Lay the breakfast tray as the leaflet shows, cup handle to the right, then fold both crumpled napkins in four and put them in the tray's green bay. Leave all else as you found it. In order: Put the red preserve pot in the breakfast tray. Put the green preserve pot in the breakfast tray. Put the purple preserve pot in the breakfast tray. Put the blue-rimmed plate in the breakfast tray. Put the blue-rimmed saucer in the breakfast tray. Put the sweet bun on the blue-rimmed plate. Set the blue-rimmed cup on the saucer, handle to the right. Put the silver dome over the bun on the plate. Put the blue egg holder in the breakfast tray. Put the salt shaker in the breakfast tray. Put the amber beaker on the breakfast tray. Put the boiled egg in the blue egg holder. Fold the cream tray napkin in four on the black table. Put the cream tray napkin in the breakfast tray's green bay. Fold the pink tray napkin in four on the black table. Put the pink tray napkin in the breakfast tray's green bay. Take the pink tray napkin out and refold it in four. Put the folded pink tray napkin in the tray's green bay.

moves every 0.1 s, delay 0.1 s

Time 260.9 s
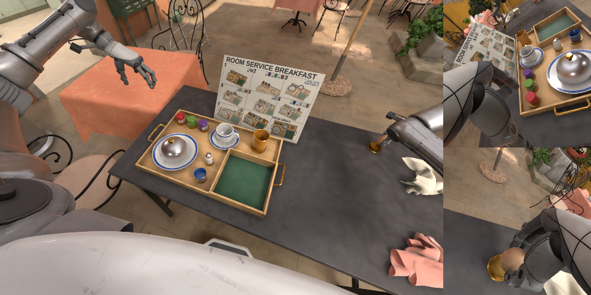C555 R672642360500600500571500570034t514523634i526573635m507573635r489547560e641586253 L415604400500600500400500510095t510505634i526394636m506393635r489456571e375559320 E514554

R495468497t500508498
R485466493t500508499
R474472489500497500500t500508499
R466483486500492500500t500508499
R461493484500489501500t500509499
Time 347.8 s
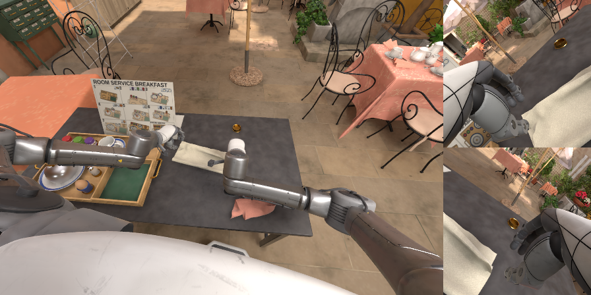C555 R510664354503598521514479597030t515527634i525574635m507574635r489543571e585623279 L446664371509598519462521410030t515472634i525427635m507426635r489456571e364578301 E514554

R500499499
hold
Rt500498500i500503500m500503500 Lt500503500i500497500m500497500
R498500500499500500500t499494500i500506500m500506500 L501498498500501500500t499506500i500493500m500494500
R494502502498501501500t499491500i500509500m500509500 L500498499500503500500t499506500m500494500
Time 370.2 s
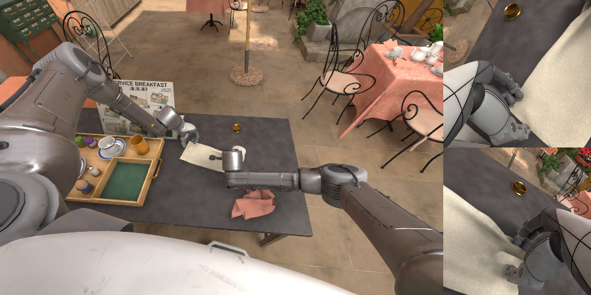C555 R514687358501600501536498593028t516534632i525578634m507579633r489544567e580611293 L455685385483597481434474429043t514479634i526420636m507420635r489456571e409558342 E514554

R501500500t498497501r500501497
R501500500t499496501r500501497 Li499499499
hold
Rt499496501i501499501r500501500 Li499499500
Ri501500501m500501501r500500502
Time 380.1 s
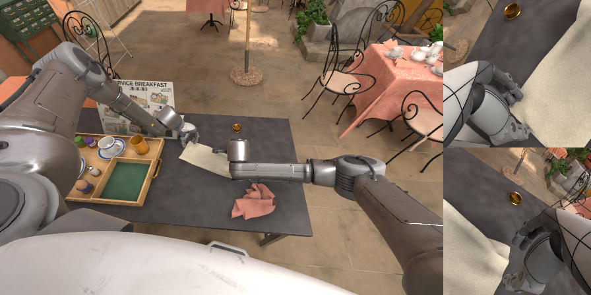C555 R518674359500600495522505598051t513517634i526584635m507585635r489544571e589603296 L455685385483597481434474429043t514479634i526420635m507420635r489456571e409558342 E514554

R515493506493486502500 Li500498500
R515493506493487501500
R514493505494487501500e514479506
R512494504495489501500e512481505
R510495503497492501500
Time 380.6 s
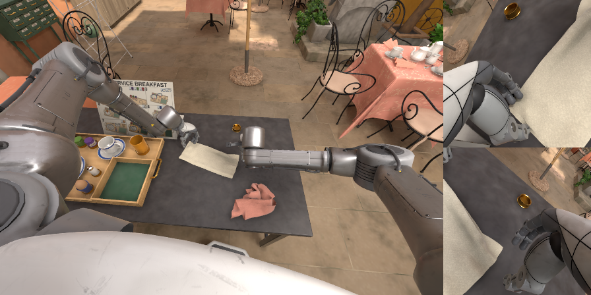C555 R524671361501599485501515599051t513517634i526584635m507585635r489544571e598593298 L455685385483597481434474429044t514479634i525419635m507420635r489456571e409558342 E514554

R506497501498496501500
R503498500
hold
R500499499500500500500 Li500499500
hold
R501499499 L501498499t500499500i500500501
R503499498500499500500 L501494499t500494500i500502500m500502500r500500499
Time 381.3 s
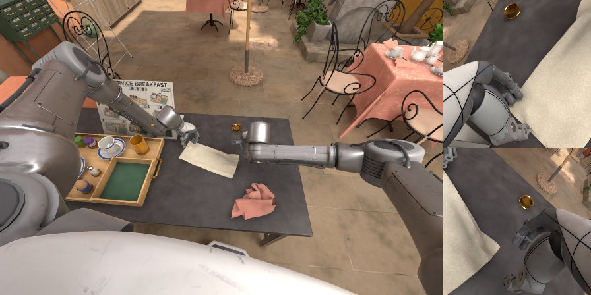C555 R525671362501599483497517598051t513517634i526584635m507585635r489544571e599591299 L455685385483597481434474429044t514479634i525419635m507420635r489456571e409558342 E514554

R504499497501498500500 L501487498t500499500i500501500m499500500r500501500
R506498496501497500500 L501480498
R508497495501497501500 L503478496500501500500r500500501
R510496495502496501500 L507479494500504499500
R510497494502496501500 L510485492500509498500m501500500
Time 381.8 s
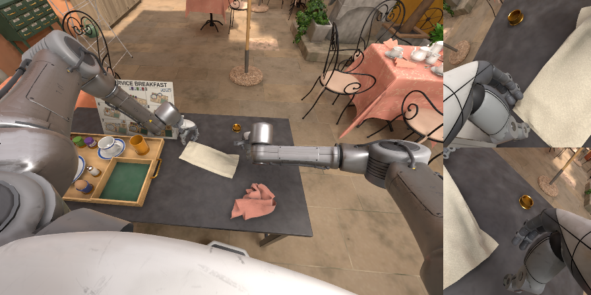C555 R528670361501599484493516598051t513517634i526584635m507585635r489544571e603590297 L455677385483597482433475430042t514478634i525420635m506420635r489457571e408550342 E514554

R511497494502495500500 L510491491500513497500
R511497494502495500500 L509496491501515496500
R511497495502495501500 L510498490501517496500
R510497495501496501500 L512499489501517496500
R511497494501496501500 L514499489501517496500
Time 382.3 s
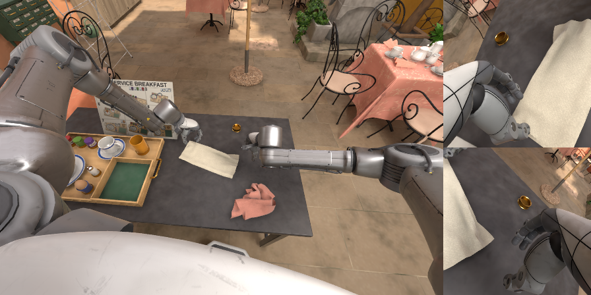C555 R533669359501599488484512598051t513517634i526584635m507585635r489544571e610589293 L461674381484598487416480449042t514478634i525420635m507420635r489456572e405551341 E514554

R511497494502495501500e511493495 L514498489501516495500
R511497494502495500500 L513499489500516495500
R510497494502495500500 L513499489500517496500
R511497494501496501500 L514499488501517496500
R511497494501496501500 L514499488501516496500
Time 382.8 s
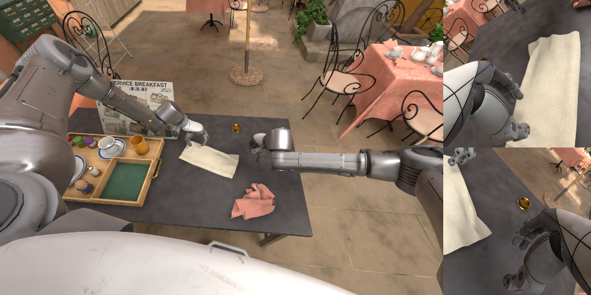C555 R539668356502600491475509597051t513517634i526584635m507585635r489544571e616586289 L468674375489599494403488479042t514478634i525420635m507420635r489456572e405555341 E514554

R511497495502495501500 L513499488500516495500
R510497495502495501500 L513499489500517495500
R511497495502495501500 L513499489501517496500
R511496494502496500500 L513499489501516496500
R510497494502496500500 L513499490501516496500
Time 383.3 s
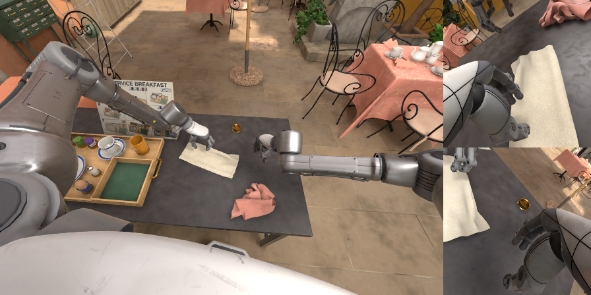C555 R544666354501600495467505594051t513517634i526584635m507585635r489544571e621585285 L475674370495600497400496508042t514478634i525420635m507420635r489456572e406559341 E514554

R510497494502495501500 L511500491501517496500
R510497494501495501500 L509501492501517496500
R511497494501495500500 L508504492500514496500
R510497495502495501500 L510511492500510497500
R510497495502496501500 L508517493500506499500
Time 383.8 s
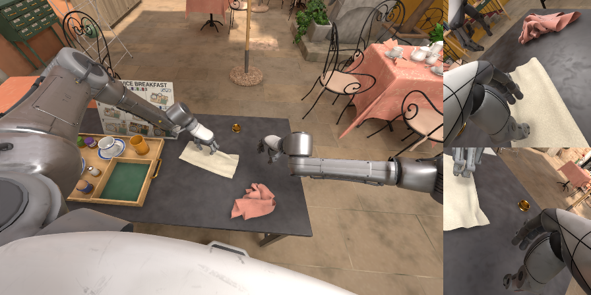C555 R549665352501600497460503592051t513517634i526584635m507585635r489544571e626582281 L479676367501600499405502532042t514478634i525420635m507420635r489456572e410564342 E514554

R509497495501497501500 L505521495
R507498496501497500500 L501520497
R505499497 L500516498
R503499497501498500500 L500509499
R501499498500499500500
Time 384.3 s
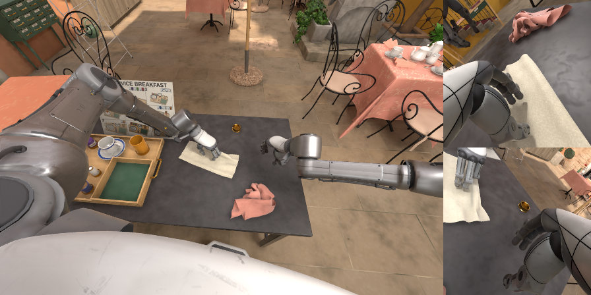C555 R552665351500600500455500589051t513517634i526584635m507585635r489544571e629581278 L481686365502600499407502536042t514478634i525420635m507420635r489456572e414572342 E514554

L500500499
hold
hold
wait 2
L499499500
hold
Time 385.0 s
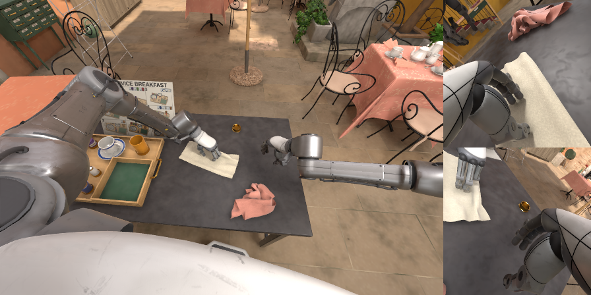C555 R552665351500600500455501589051t513517634i526584635m507585635r489544571e629580278 L481686365502600499407502536042t514478634i525420635m507420635r489456572e414572342 E514554

hold
hold
L500500498
L500502498
L500504499
L500504499
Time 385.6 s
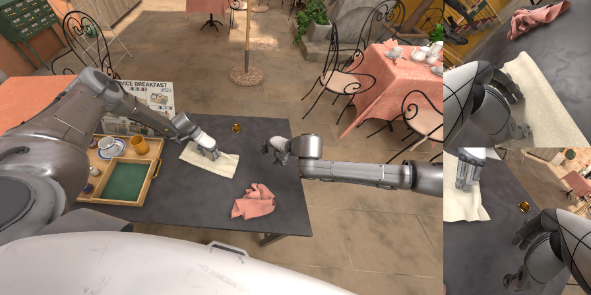C555 R552665351500600500455501589051t513517634i526584635m507585635r489544571e629580278 L481687366502600499407502536042t514478634i525420635m507420635r489456572e414573341 E514554

L500504499
hold
L500503499
hold
R500499500 Lm500501500
Lt500501501
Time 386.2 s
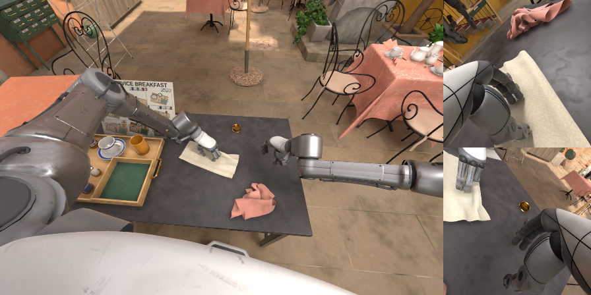C555 R552664351500600500455500589051t513517634i526584635m507585635r489544571e629581279 L481687366501600499407501536042t514478634i526420635m507421635r489456572e414573342 E514554

Lm499501501
hold
hold
L499503499m500499500
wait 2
Lt500499500i500501500m500501500
Lt501495500i500505500m500505500
Lt501492500i500508500m500509500
Lt501495500i500510500m500505500
Lt501494500i500505500m500505500
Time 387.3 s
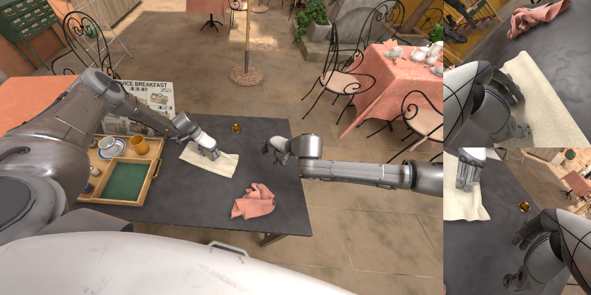C555 R552664351500600500455500589051t513517634i526584635m507585635r489544571e629580279 L481687366501600499407501536034t514476635i526426635m506427635r489456572e414573342 E514554

Lt501494500i500504500m500504500
hold
Lt501492499
Lt501488498i499505499m500504499r500500499
L501503498t502479495i499509498m500508497r500500497
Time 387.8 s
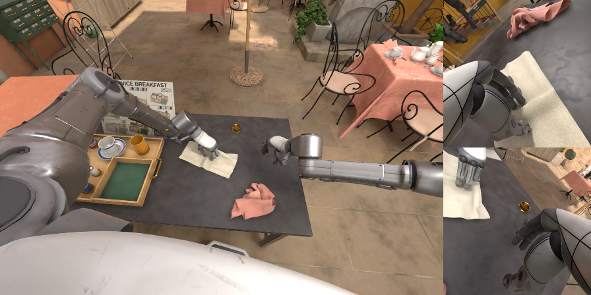C555 R552664351500600500455501589051t513517634i526584635m507585635r489544571e629580279 L481687367501600500407501536026t515474635i526431635m506431635r489456572e414573342 E514554

Lt502477493i499510497m500509496
Lt501486496i499506498m500506498r500500497
L499501498t499497499i500501500m500503499r500500497
L499502498t499503501i500499501m500501500r500500497
Lt498504502m500501500r500500497
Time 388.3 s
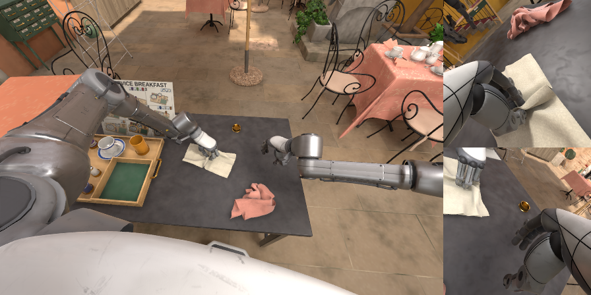C555 R552664351500600500455500589051t513517634i526584635m507585635r489544571e629580278 L481688366502600499407502536004t517458631i525439634m507436634r489456566e414574342 E514554

Lt499505502i501498501m500500501r500499497
hold
Lt499503501r500499500
Lt499503501r500500502
Lt499502501i500499501r500500503
Lt500495499i500502500m500504499
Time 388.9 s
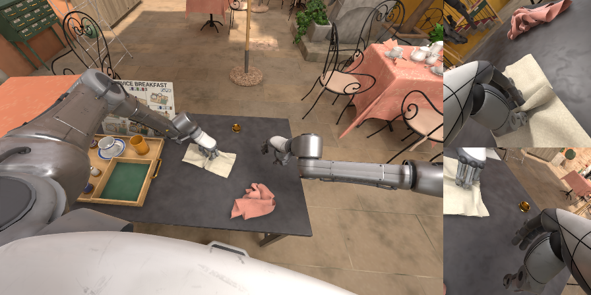C555 R552664351500600500455500589051t513517634i526584635m507585635r489544571e629580279 L482688366502600499407502536007t517461633i525439634m507437634r489455566e414574342 E514554

Lt501486495i499507498m500508497r500500499
Lt502480492i498510496m499511495r500499497
Lt502481493
Lt501483493r500499497
Lt501483493m500508497r500499497
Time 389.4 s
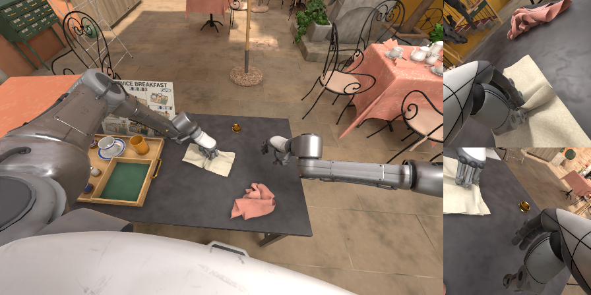C555 R552664351500600500455501589051t513517634i526584635m507585635r489544571e629580278 L481688366502600499407502536000t518457632i524441634m506441633r489454564e414574342 E514554

Lt501483493i499509497
Lt501483493
Lt501482493i499510497m500508496r500500499
Lt501482493m500509496
Lt501481492
Lt502481492i498510496
Lt502480492m499509496
L500499499t502480492
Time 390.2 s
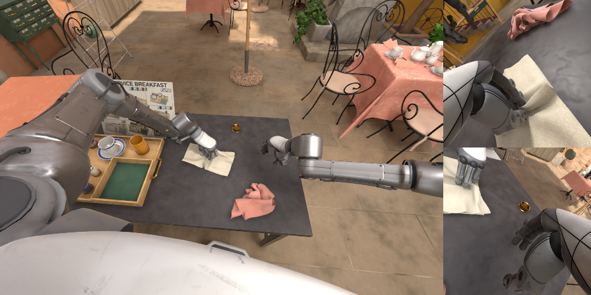C555 R552664351500600500455501589051t513517634i526584635m507585635r489544571e629580278 L482688366502600499407502536000t517457632i526442634m507442634r489454560e414574342 E514554

L499499499t502480492
L499498498t502480492m498509496
L499494498t502480492i497511496
L499489498t502480492
L500485499t502481492m500509496
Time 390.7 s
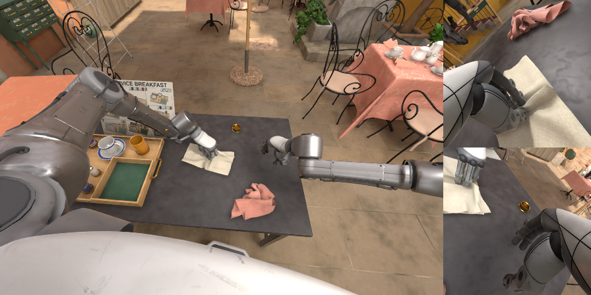C555 R552664351500600500455501589051t513517634i526584635m507585635r489544571e629580278 L481686366502600499407502536000t518456632i525441635m505443634r489454560e413572342 E514554

L500483499501499500500t502481492
L500483499t502480492
L500483499t502480491i498512495m500509495
L500482499t502480491
L500482499t502480491
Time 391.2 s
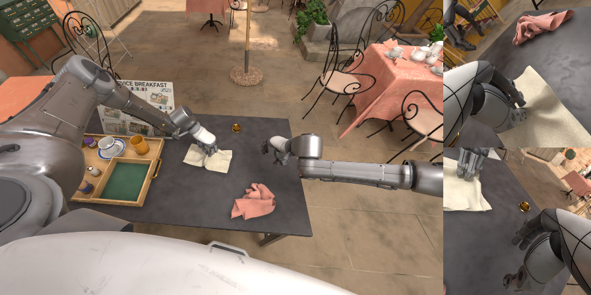C555 R552664351500600499455501589051t513517634i526584635m507585635r489544571e629580278 L481676366502600500406501535000t518456632i526441635m507443634r489454560e411564342 E514554

L500483499500499500500t502480491
L500483498t502480491
L500483498t502480491
L500483499t502480491
L500483499t502480491
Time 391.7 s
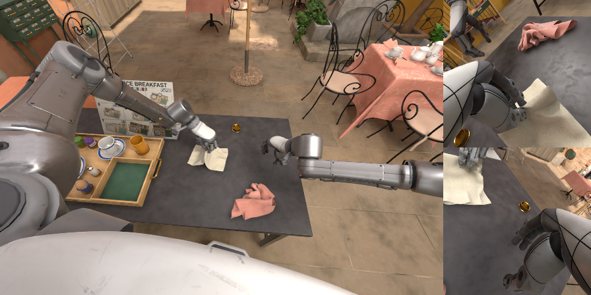C555 R552664351500600499455501589051t513517634i526584635m507585635r489544571e629580278 L481669366502600500406501534000t518456632i526441635m507443634r489454560e409557342 E514554

L500482500500499501500t502480491
L500483499t502480491
L500483499t502480491
L500483498t502480491
L500482499500499500500t502480491
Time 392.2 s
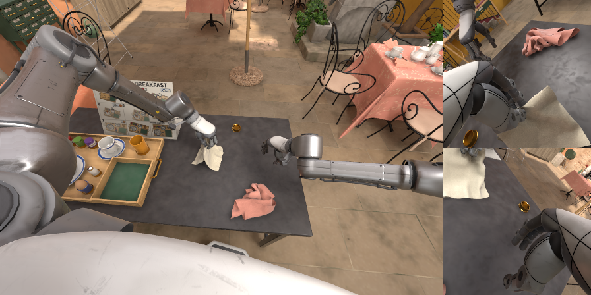C555 R552664351500600499455501589051t513517634i526584635m507585635r489544571e629580278 L481660366501600500406501533000t518456632i526441635m507443634r489454560e407550342 E514554

L500483499t502480491
L500483499t502480491
L500483498t502480491
L500483498t502480491
L500485499500499501500t502480491
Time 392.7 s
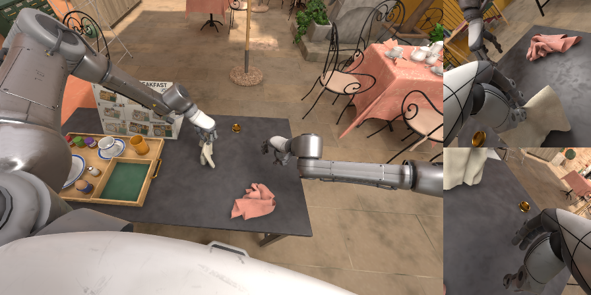C555 R552664351500600499455501589051t513517634i526584635m507585635r489544571e629580278 L481652366501600500405501532000t518456632i526441635m507443634r489454560e406543342 E514554

L500487499t502480491
L501490499t502480491
L501493499t502480491
L500496499t502480491
Lt502480491
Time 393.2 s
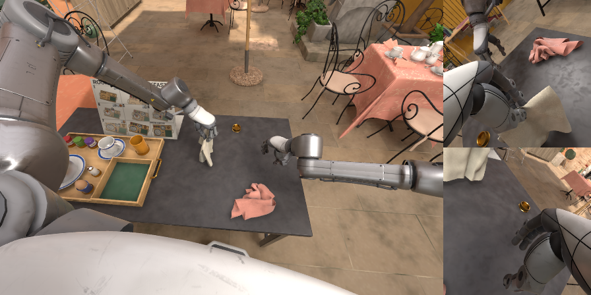C555 R552664351500600499455501589051t513517634i526584635m507585635r489544571e629580278 L481648366500600500405500532000t518456632i526441635m507443634r489454560e405539341 E514554

Lt502480491
Lt502480491
Lt502480491
Lt502480491
Lt502480491
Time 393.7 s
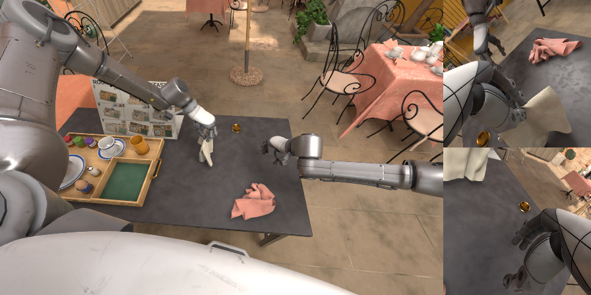C555 R552664351500600500455501589051t513517634i526584635m507585635r489544571e629580278 L481648366500600500405500532000t518456632i526441635m507443634r489454560e405539341 E514554

Lt502480491
Lt502480491
Lt502480491
Lt502480491
Lt502480491
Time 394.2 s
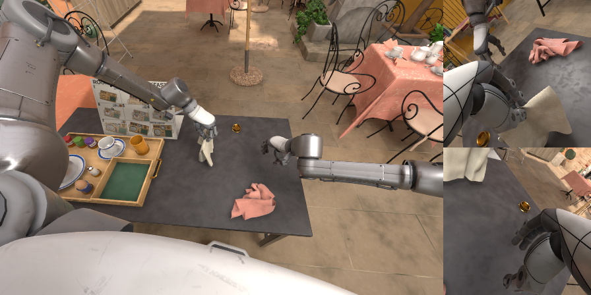C555 R552664351500600500455501589051t513517634i526584635m507585635r489544571e629580278 L481648366500600500405500532000t518456632i526441635m507443634r489454560e405539341 E514554

Lt502480491
Lt502480491
Lt502480491
Lt502480491
L498499497t502480491
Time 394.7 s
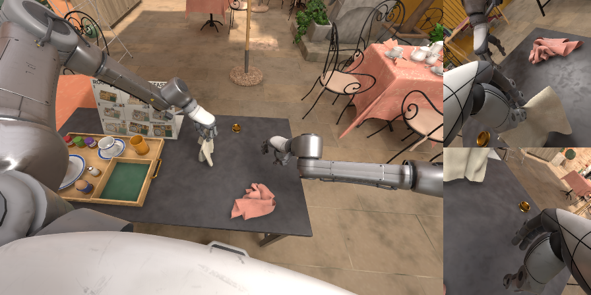C555 R552664351500600500455501589051t513517634i526584635m507585635r489544571e629580278 L481648366500600500405500532000t518456632i526441635m507443634r489454560e405539341 E514554

L496499495500499500500t502480491
L492499493t502480491
L489498490500498500500t502480491
L486498486500498500500t502480491
L483498484500497500500t502480491
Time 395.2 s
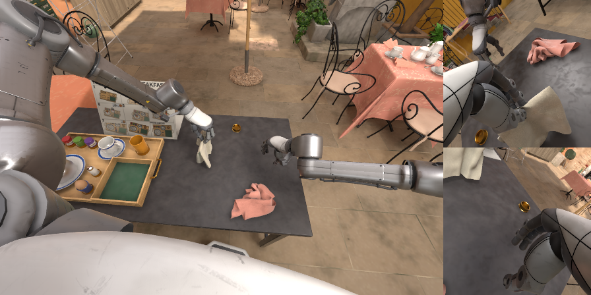C555 R552664351500600499455501589051t513517634i526584635m507585635r489544571e629580278 L477647362500600500404500529000t518456632i526441635m507443634r489454560e400538339 E514554

L481498482500497500500t502480491
L480498482500497500500t502480491
L479498482500497500500t502480491
L480499482500497500500t502480491
L480498482499497500500t502480491
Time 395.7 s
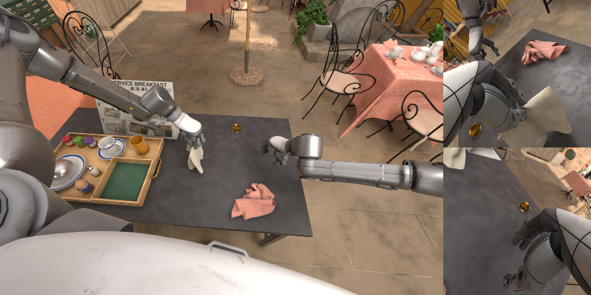C555 R552664351500600500455501589051t513517634i526584635m507585635r489544571e629580278 L467647354500600501403500524000t518456632i526441635m507443634r489454560e390536332 E514554

L480498482499497500500t502480491
L480498482499497500500t502480491
L480499482500497500500t502480491
L480499482500497500500t502480491
L481498481500497500500t502480491
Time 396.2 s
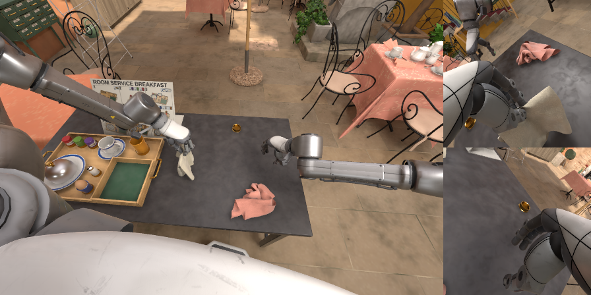C555 R552664351500600499455501589051t513517634i526584635m507585635r489544571e629580278 L456647345500600500402500518000t518456632i526441635m507443634r489454560e379534324 E514554

L481498482500497500500t502480491e480502481
L480498482500497500500t502480491e479504479
L479499482499497500500t502480491e480503479
L479499483499496500500t502480491e483501480
L479500484499496500500t502480491e483502479
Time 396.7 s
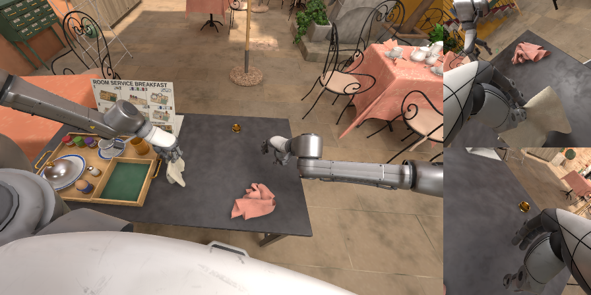C555 R552665351500600500455501589051t513517634i526584635m507585635r489544571e629580278 L446646336501600500401501513000t518456632i526441635m507443634r489454560e369535313 E514554

L479500486500496500500t502480491e485503479
L477501488t502480491
L477502489500498501500t502480491
L476504490t502480491
L476505492t502480491
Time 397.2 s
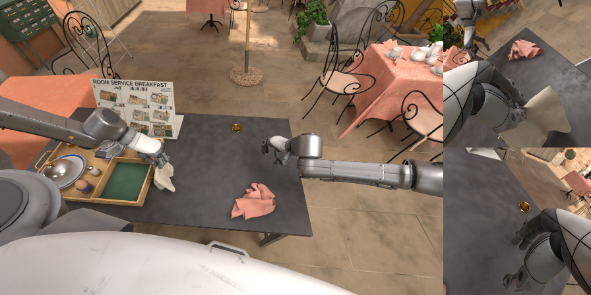C555 R553664351500600500455501589051t513517634i526584635m507585635r489544571e629580279 L434647331500600500400500508000t518456632i526441635m507443634r489454560e361534302 E514554

L475506495t502480491
L476506497t502480491
L476507499t502480491
L476508500t502480491
L476509501t502480491
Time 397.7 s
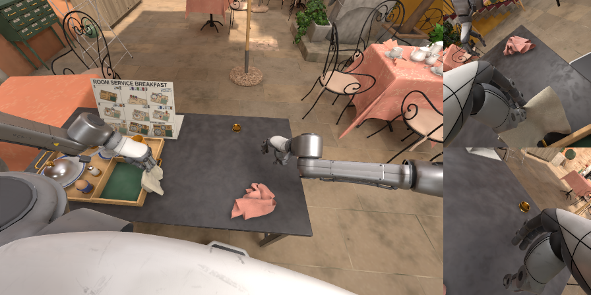C555 R553664351500600500455501589051t513517634i526584635m507585635r489544571e629580279 L421651330500600500400500508000t518456632i526441635m507443634r489454560e358535296 E514554

L476509500t502480491
L477509500t502480491
L477509501t502480491
L477511501t502480491
L477512501t502480491
